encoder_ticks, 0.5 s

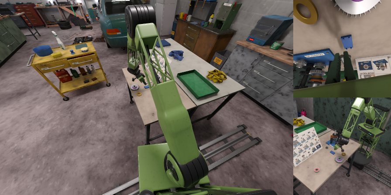R joints -16 49 105 -42 43 127, 825 109 67, 0 -48 -88, 97 22 -13, 10. Torso joints 676. Base. Camera 17 187 793, 64 -7 -76, -11 -99 0
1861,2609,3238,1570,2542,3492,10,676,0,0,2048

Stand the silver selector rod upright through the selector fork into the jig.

1945,2606,3117,1877,2867,3117,0,676,0,0,2048
